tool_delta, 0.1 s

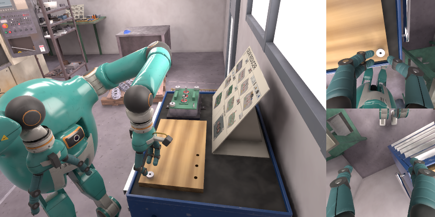R -303 460 388, 0 100 0, 59 0 80, 126, tips 0 -75 146, 12 74 147, -12 74 147. L -86 501 487, -1 100 0, -42 0 -91, 29, tips 0 24 146, 12 -22 147, -12 -22 147. Base. Camera 1534, -4 52 85, 100 8 0

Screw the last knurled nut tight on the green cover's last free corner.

R500500500 L500501505500500500499t500500500i500500500m500500500
